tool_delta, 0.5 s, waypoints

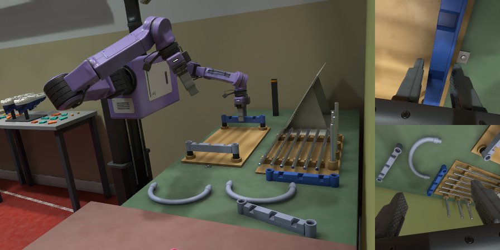R -10 174 1052, 39 92 6, -13 -1 99, 94. L 243 480 1721, 0 100 -1, 45 1 89, 40. Base. Camera 543, -3 27 96, 99 12 0

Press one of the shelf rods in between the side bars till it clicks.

R500500500 L462451449498497522510
